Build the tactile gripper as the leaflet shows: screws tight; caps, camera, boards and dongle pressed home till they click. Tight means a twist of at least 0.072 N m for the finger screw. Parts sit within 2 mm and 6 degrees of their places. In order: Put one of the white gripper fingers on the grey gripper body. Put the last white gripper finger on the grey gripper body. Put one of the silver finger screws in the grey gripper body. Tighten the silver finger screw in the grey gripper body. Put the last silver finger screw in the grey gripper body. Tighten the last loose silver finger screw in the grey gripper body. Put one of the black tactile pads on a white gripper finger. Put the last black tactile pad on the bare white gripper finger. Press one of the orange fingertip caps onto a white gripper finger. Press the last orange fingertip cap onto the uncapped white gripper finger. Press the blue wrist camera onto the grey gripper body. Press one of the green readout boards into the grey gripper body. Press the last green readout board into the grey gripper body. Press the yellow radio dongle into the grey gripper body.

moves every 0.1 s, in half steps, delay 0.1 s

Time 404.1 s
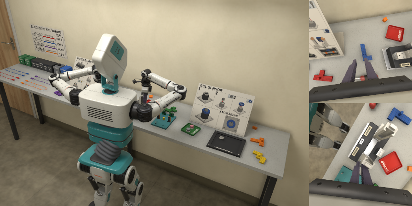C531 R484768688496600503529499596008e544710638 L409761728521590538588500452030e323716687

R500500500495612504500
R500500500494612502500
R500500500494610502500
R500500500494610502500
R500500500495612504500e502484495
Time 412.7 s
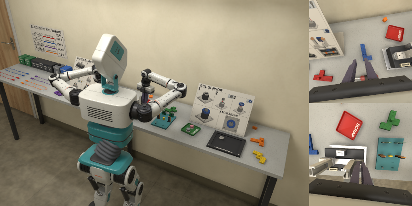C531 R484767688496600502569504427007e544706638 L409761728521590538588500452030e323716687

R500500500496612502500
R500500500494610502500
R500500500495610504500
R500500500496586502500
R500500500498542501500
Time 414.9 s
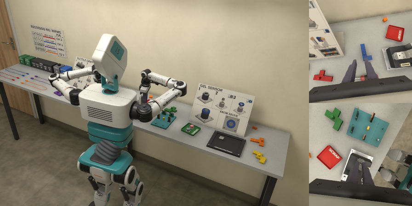C531 R484768688496600503476501403012e543703637 L409761728521590538588500452030e323716687

R500500500504402498500
R500500500506392498500
R500500500506392498500
R500500500506392498500e500502500
R500500500505392496500
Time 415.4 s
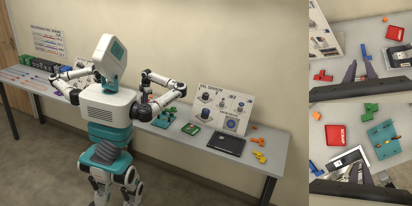C531 R484768688495600502562505422012e544706637 L409761728521590538588500452030e323716687

R500500500505392496500
R500500500506390498500
R500502500504390498500
R500500500504392498500
R500500500506392498500
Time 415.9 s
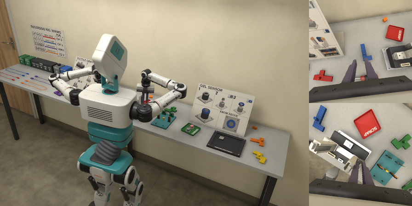C531 R484768688496600502599504513012e544709638 L409761728521590538588500452030e323716687

R500500500506392498500
R500500500506392498500
R500500500506392498500
R500500500505392496500e500498500
R500500500505392496500
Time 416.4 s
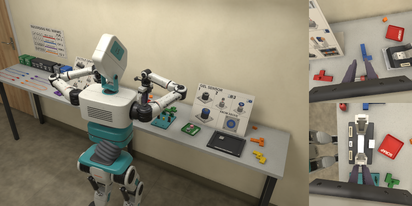C531 R484768688495600503541499591012e544710638 L409761728521590538588499452030e323716687

R498500501503390497500
R500500500504390498500
R500500500504392498500
R502500499506392498500
R500500500505392496500
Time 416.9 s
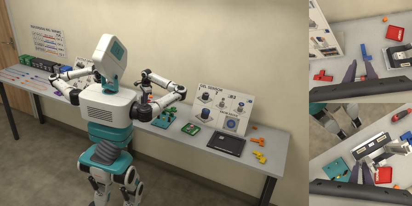C531 R484768688495600502443496582012e544713638 L409761728521590538588500452030e323716687

R500500500505392496500
R498500501506392498500
R500500500504392498500
R502500499505390496500
R500502500505408496500
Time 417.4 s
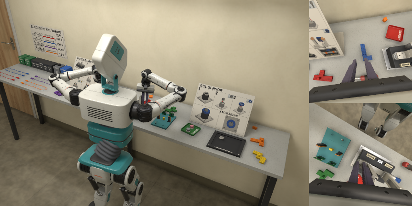C531 R484768688495600502400495495012e543714639 L409761728521590538588500452030e323716687

R500502500504440498500
R500500500500468500500
R500500500500488500500
hold
hold
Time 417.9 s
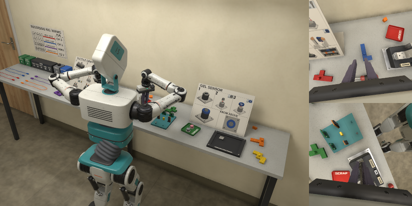C531 R484768688495600502411497455012e543715639 L409761728521590538588499452030e323716687

R500500500500500500488
hold
hold
hold
R500500500498526501500e498488501
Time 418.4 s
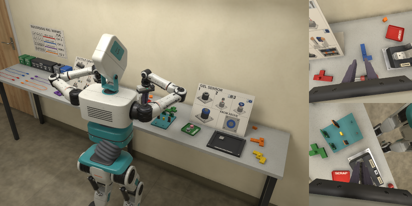C531 R484768688495600502410497456008e543715639 L409761728521590538588500452030e323716687

R500500500496570502500
R500500500496600502500
R500500500494608502500
R500500500495610504500
R500500500497612503500
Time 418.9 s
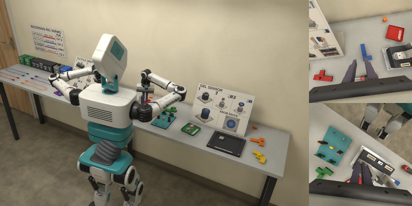C531 R484768688496600502404496529008e543713639 L409761728521590538588500452030e323716687

R500500500495612504500
R500500500495612504500
R500500500494612502500
R500500500494610502500
R500500500495610504500e501488497
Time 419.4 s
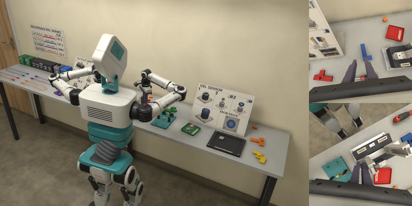C531 R484768688496600502478497597008e543712639 L409761728521590538588500452030e323716687

R500500500497612503500
R500500500494612502500
R500500500494610502500
R500500500494610502500
R500500500497612503500
